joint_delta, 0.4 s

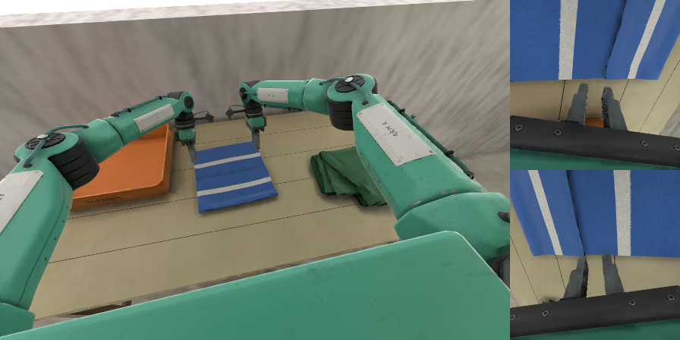R joints 87 12 -114 47 -62 90 -63, 690 -141 86, -40 0 -92, 91 7 -40, 20. L joints 79 12 -94 49 100 -97 -50, 677 113 84, -41 1 -91, -91 -6 41, 20. Torso joints 674. Base. Head -12 52. Camera 131 -16 658, 60 -13 -79, -21 -98 0

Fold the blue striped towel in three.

R529501484512452385511521 L529509480514446609501521 B500500500
